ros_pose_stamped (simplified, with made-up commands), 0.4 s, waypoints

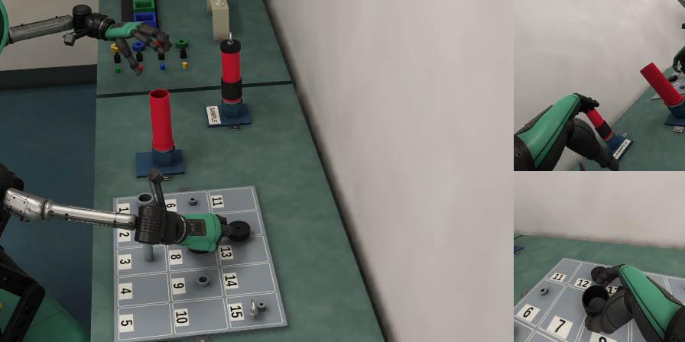R 317 -532 41, 35 54 -77, 84 -55 0, 64, tips 15 7 124, 23 86 125, 7 86 126, -10 40 66, -21 39 60. L 570 -13 156, 27 -66 -70, -26 65 -71, 96, tips 15 12 123, 21 -106 124, 4 -106 125, -12 -107 122, -28 -104 102. Base. Camera -525 -1660 1184, 54 61 -58, 75 -67 0
right_pose: {position: {x: 0.3172, y: -0.5323, z: 0.0414}, orientation: {x: -0.827, y: -0.448, z: -0.298, w: 0.162}}
right_gripper: {position: 0.0642}
right_thumb: {thumb_x: 0.0147, thumb_y: 0.0072, thumb_z: 0.1244}
right_index: {index_x: 0.0234, index_y: 0.0864, index_z: 0.1253}
right_middle: {middle_x: 0.0066, middle_y: 0.0864, middle_z: 0.1256}
right_ring: {ring_x: -0.0097, ring_y: 0.0403, ring_z: 0.0658}
right_little: {little_x: -0.0210, little_y: 0.0388, little_z: 0.0600}
left_pose: {position: {x: 0.5705, y: -0.0133, z: 0.1563}, orientation: {x: -0.175, y: 0.906, z: -0.379, w: 0.073}}
left_gripper: {position: 0.0960}
left_thumb: {thumb_x: 0.0151, thumb_y: 0.0120, thumb_z: 0.1231}
left_index: {index_x: 0.0211, index_y: -0.1057, index_z: 0.1242}
left_middle: {middle_x: 0.0040, middle_y: -0.1062, middle_z: 0.1253}
left_ring: {ring_x: -0.0125, ring_y: -0.1069, ring_z: 0.1215}
left_little: {little_x: -0.0281, little_y: -0.1044, little_z: 0.1022}
base: {forward: 0.0000, left: 0.0000, turn_left: 0.000}

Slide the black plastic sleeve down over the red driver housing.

right_pose: {position: {x: 0.3165, y: -0.5320, z: 0.0410}, orientation: {x: -0.827, y: -0.449, z: -0.298, w: 0.162}}
right_gripper: {position: 0.0539}
right_thumb: {thumb_x: 0.0147, thumb_y: 0.0122, thumb_z: 0.1244}
right_index: {index_x: 0.0234, index_y: 0.0814, index_z: 0.1253}
right_middle: {middle_x: 0.0066, middle_y: 0.0814, middle_z: 0.1256}
right_ring: {ring_x: -0.0098, ring_y: 0.0402, ring_z: 0.0653}
right_little: {little_x: -0.0207, little_y: 0.0387, little_z: 0.0600}
base: {forward: -0.0001, left: 0.0000, turn_left: 0.000}
